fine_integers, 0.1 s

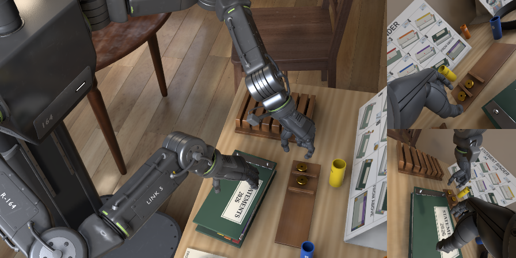R 492 63 88, 0 0 -100, 71 71 0, 64, tips 12 1 105, 17 77 106, 3 78 105, -11 78 102, -23 79 90. L 589 221 68, -3 -3 -100, -100 4 3, 24, tips 13 -14 104, 13 -65 105, 6 -36 62, -8 -34 56, -18 -33 50. Base. Camera 778 -466 915, -39 57 -72, 88 46 -12
49214,6297,8758,12028,29020,-12,6433,1234,86,10484,1738,7748,10573,299,7810,10543,-1088,7806,10248,-2336,7908,8988,58941,22051,6776,21446,-22386,-2,2396,1285,-1397,10448,1277,-6457,10497,552,-3647,6231,-840,-3364,5563,-1826,-3274,5024,0,0,0

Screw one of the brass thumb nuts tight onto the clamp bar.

49215,6283,8759,12030,29028,9,6430,1239,94,10486,1735,7733,10565,303,7814,10539,-1085,7824,10247,-2328,7914,8985,60222,22656,5745,23838,-20394,26,2426,1295,-1386,10448,1280,-6413,10505,548,-3717,6235,-845,-3348,5576,-1793,-3209,5022,3,11,3
